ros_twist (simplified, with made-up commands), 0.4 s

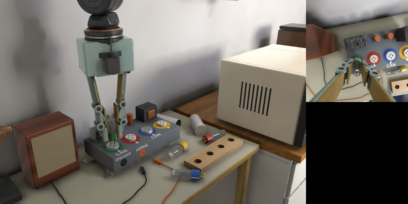R 888 517 115, 0 0 -100, -32 -95 0, 26. Base. Camera 319 905 469, 67 -64 -38, -69 -72 -1

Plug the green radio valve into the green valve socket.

twist: {linear: {x: 0.000, y: 0.000, z: 0.000}, angular: {x: 0.00, y: 0.00, z: -0.82}}
gripper: {position: 0.018}
cmd_vel: {linear: {x: 0.000, y: 0.000}, angular: {z: 0.000}}
